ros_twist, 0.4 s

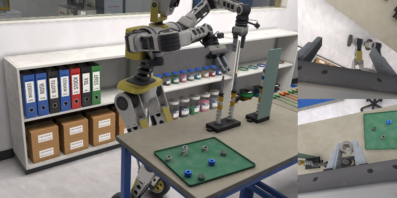R 476 -102 315, 67 -21 -71, -29 -96 0, 25. L 378 317 333, 0 0 -100, 0 -100 0, 110. Base. Camera 1030 -1572 741, -51 78 -36, 83 56 4

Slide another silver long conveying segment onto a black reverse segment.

right_twist: {linear: {x: -0.030, y: 0.153, z: -0.010}, angular: {x: 0.01, y: 0.11, z: 0.26}}
right_gripper: {position: 0.000}
left_twist: {linear: {x: 0.000, y: 0.000, z: 0.000}, angular: {x: 0.00, y: 0.00, z: 0.00}}
left_gripper: {position: 0.110}
cmd_vel: {linear: {x: 0.000, y: 0.000}, angular: {z: 0.000}}
